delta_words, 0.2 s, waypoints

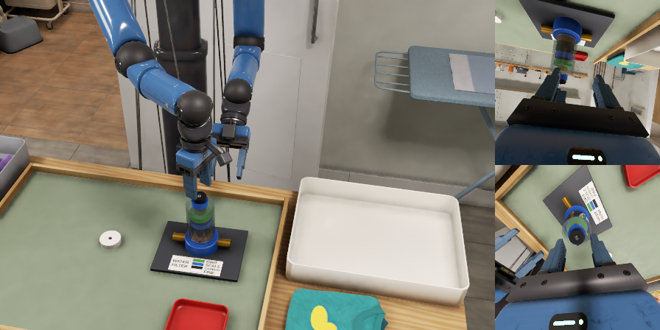R -104 910 1022, 0 100 0, -52 0 -85, 48. L -44 952 1126, -13 55 -82, 99 -1 -17, 62. Base. Camera 1134, 1 64 77, 100 -1 0

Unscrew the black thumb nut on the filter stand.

R right 0 tipaway 0 L left 34 up 3 near 19 tipnear 9 cw 2 tipleft 2 B500500500
